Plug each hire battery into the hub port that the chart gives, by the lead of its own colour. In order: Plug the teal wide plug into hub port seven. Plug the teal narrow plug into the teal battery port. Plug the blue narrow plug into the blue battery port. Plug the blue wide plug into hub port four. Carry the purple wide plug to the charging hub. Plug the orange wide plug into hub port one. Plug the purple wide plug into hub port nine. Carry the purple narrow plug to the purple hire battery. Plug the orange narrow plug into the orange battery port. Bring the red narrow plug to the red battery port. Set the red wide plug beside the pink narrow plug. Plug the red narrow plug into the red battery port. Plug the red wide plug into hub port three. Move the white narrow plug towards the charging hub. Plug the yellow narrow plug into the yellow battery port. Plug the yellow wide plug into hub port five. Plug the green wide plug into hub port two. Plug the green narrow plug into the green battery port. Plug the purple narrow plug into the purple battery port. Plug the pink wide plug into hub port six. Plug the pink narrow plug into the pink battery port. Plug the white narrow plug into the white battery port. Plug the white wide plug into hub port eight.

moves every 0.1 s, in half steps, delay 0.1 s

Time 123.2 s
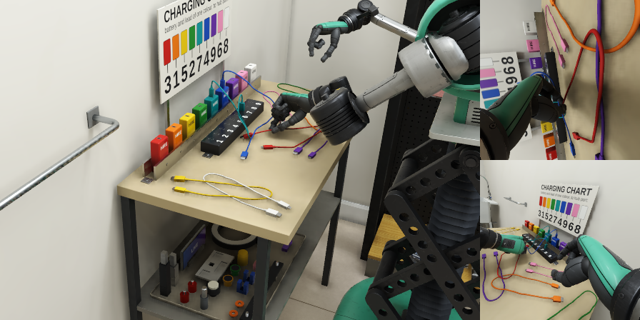C530 R567649666469579447410458491014t515527624i515567626m506544574r490540566l478539560e670637649 L531683608429564470539500408000t516460623i516445624m507456566r490460558l479460553e558631518

Lr499498499
hold
hold
L508496503
L515490504
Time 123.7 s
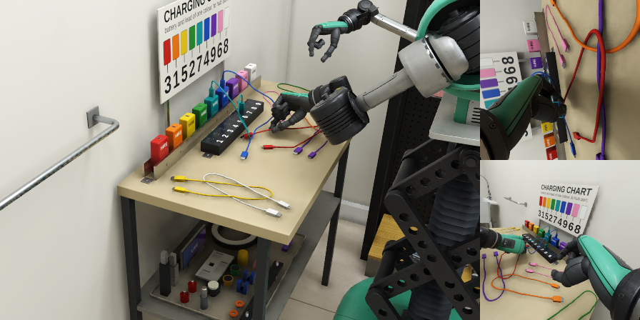C530 R567649666469579447410458491014t515527624i515567626m506544574r490540566l478539560e670637649 L531682608429564470539500408000t516461623i516445624m507455563r490458557l478459552e558631518

L526484508
L531480510500498500500
L534478511
L535476510498498501500
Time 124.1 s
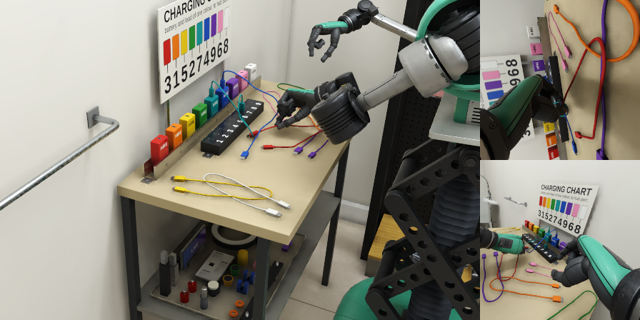C530 R567649666469579447410458491014t515527624i515567626m506544574r490540566l478539560e670637649 L536680609430564470540500408000t516461623i516445624m507455563r490458557l478459552e559631520

L536478508498496501500e507496521
L535480504500494500500
L536478501500490500500
L538480496500488500500
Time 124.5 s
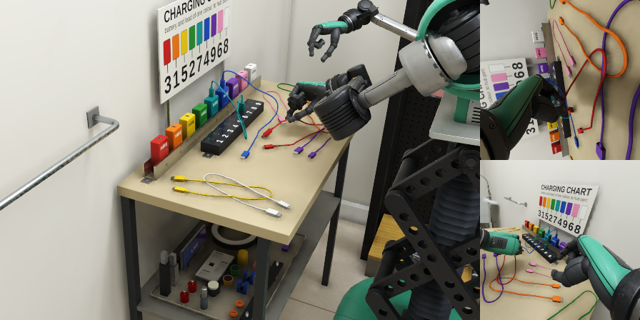C530 R567649666469579447410458491014t515527624i515567626m506544574r490540566l478539560e670637649 L544675611430564468542500409000t516461623i516445624m507455563r490458557l478459552e561631524

L537480494500486500500
L533480491500486500500
L526478486500484500500
L519478478498482501500
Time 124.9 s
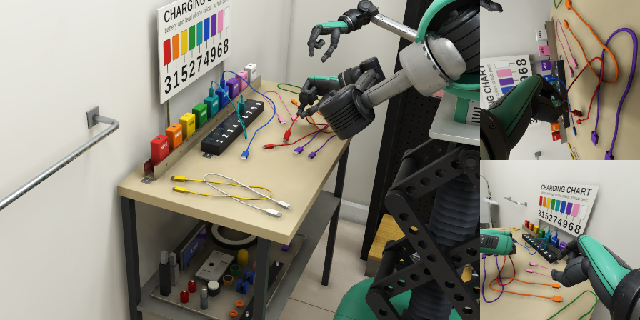C530 R567649666469579447410458491014t515527624i515567626m506544574r490540566l478539560e670637649 L550671610433564462550500413000t516461623i516445624m507455563r490458557l478459552e565632528

L514476474498480501500
L512476473500480500500
L509480476500484500500t500496499i500504499
L505486482500490500500
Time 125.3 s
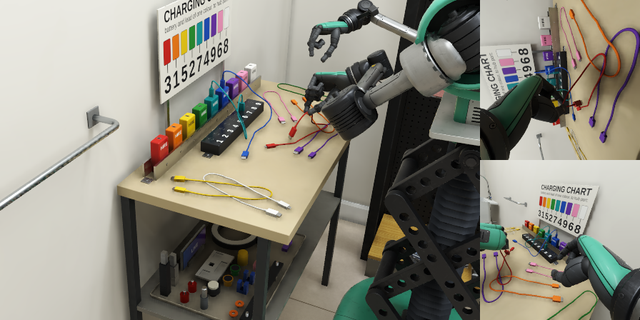C530 R567649666469579447410458491014t515527624i515567626m506544574r490540566l478539560e670637649 L555666604440564453562500421000t516461623i516445624m507455563r490458557l478459552e566633529

L502492490498494501500
hold
hold
hold
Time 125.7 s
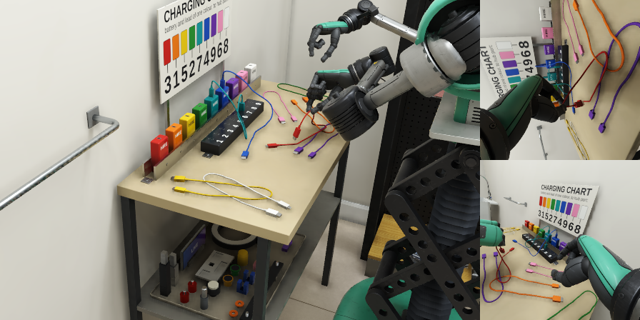C530 R567649666469579447410458491014t515527624i515567626m506544574r490540566l478539560e670637649 L556664601442564449566500425000t515461623i516445624m507455563r490458557l478459552e567633529

hold
hold
hold
hold
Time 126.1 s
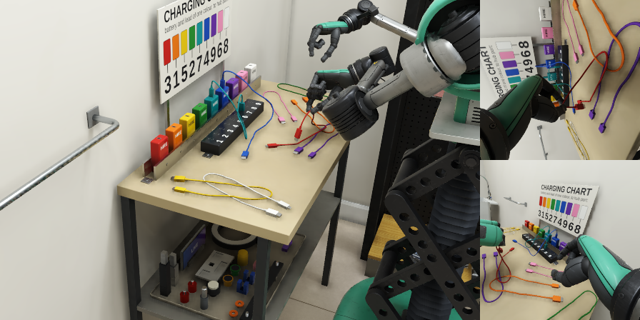C530 R567649666469579447410458491014t515527624i515567626m506544574r490540566l478539560e670637649 L556664601442564449566500425000t515461623i516445624m507455563r490458557l478459552e567633530

hold
hold
L491498491502494499500
L477496479502486499500
